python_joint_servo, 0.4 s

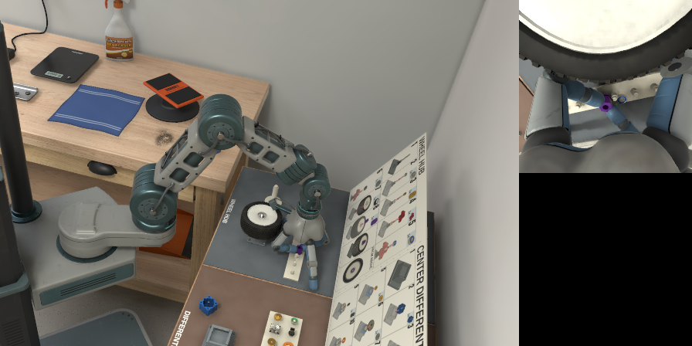R joints 25 2 25 106 0 50 -13, 553 -245 0, 0 0 -100, 97 -24 0, 12, tips 0 -15 126, 118 0 143, 0 15 126, -118 0 143. Torso joints 536. Base. Camera -200 -1043 1143, 46 63 -63, 86 -50 12
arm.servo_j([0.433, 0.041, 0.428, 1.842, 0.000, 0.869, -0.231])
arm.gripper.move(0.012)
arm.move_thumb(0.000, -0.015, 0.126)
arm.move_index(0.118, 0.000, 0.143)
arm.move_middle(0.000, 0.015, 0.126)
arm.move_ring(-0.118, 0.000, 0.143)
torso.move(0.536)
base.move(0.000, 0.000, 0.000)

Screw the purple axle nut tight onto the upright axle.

arm.servo_j([0.432, 0.042, 0.360, 1.808, 0.000, 0.971, -0.232])
arm.gripper.move(0.000)
arm.move_thumb(0.000, -0.011, 0.122)
arm.move_index(0.107, 0.000, 0.151)
arm.move_middle(0.000, 0.008, 0.119)
arm.move_ring(-0.107, 0.000, 0.151)
